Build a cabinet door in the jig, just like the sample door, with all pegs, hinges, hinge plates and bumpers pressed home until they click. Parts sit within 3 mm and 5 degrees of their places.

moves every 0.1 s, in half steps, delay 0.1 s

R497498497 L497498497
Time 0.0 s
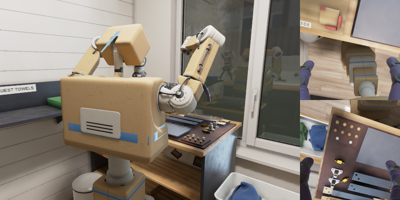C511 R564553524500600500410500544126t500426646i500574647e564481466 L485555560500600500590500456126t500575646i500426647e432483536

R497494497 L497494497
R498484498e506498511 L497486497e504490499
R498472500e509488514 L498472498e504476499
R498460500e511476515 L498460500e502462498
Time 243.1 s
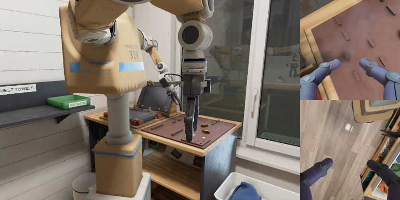C511 R527547375500600500536500593061t500461646i500538647e492466339 L555580602545584530538512408032t500524646i500476647e500473611

L587530455490518508500e532574484
L598520443488518510500e551570474
L602504432487518512500e567558465
L596490426489518514500e574546459
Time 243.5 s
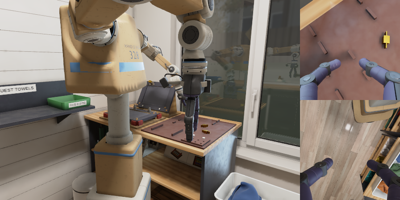C511 R528547375500600500536500593061t500461646i500538647e492466339 L576586590542589516524506403032t500524646i500476647e510490606

L583478426489518512500e573530456
L572468432490516510500e569518455
L550468447492512509500
L533474462494508507500
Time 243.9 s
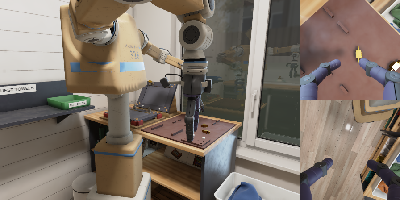C511 R528547375500600500536500593061t500461646i500538647e492466339 L590582577536593506514501401032t500524646i500476647e520494600

L514484481497504503500
L504492493
hold
hold
hold
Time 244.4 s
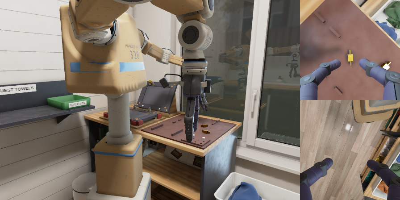C511 R527547375500600500536500593061t500461646i500538647e492465339 L593580574534594504511500401032t500524646i500476647e525494596

hold
hold
L498496500
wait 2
L498496498
hold
L498500500t500498500i500502500
L496520499t500499500i500501500
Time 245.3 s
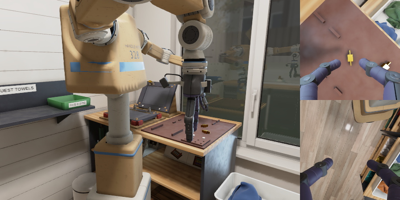C511 R528547375500600500536500593061t500461646i500538647e492465339 L594580573534594504511500401032t500524646i500476647e525495596

L496546499
L496572499
L498588498
L498576498
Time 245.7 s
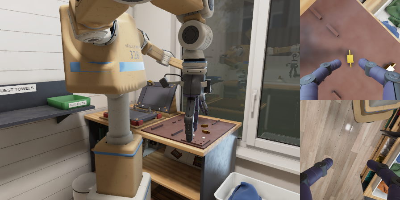C511 R528547375500600500536500593061t500461646i500538647e492465339 L594591573534594504511500401030t500523646i500477647e526501592

L496556499
L496526499
hold
hold
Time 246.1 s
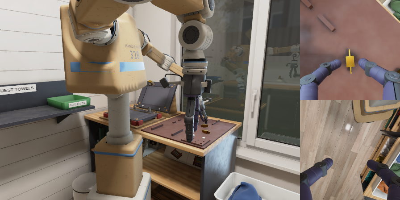C511 R528547375500600500536500593061t500461646i500538647e492465339 L594602573534594504511500401030t500523646i500477647e527505590

hold
L498508500500496500500
L498518500502494500500
L496522499502494500500
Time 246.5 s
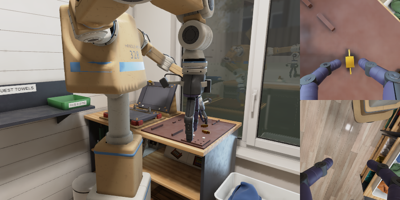C511 R528547375500600500536500593061t500461646i500538647e492465339 L594603573534594504513500401030t500523646i500477647e527505589

L496520499
L496516499
L498512500
hold
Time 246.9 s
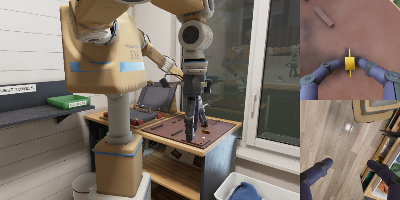C511 R528547375500600500536500593061t500461646i500538647e492465339 L594608573533594506515501401030t500523646i500477647e528509586

hold
hold
Lt500494500i500510500
hold
Lt500494500i500505500
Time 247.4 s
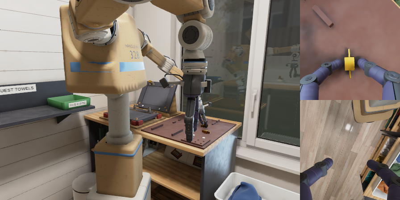C511 R528547375500600500536500593061t500461646i500538647e492465339 L594608573534594506515501401019t500519646i500483647e528509586

Li500501500
Lt500493498i500509497
Lt500487495i500519492
Lt500483492i500526487
Lt500485493i500522489
Lt500486494i500521491
Li500520491
